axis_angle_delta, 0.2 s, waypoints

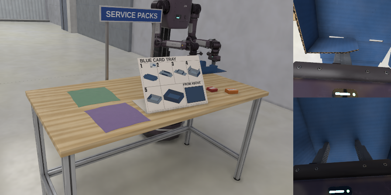R 348 -8 15, 0 0 -100, 100 -10 0, 60. L 429 196 32, 0 7 -100, -100 10 0, 0. Base. Camera 1780 -1538 533, -75 55 -37, 57 82 7

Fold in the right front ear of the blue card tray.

right position: 0.0 -0.1 -1.3; rotation: -0.88 0.47 -0.04 0.2; gripper: 6.0
left position: 0.0 -1.9 -0.1; rotation: -0.43 0.89 0.18 0.2
base: 0.0 0.0 0.0
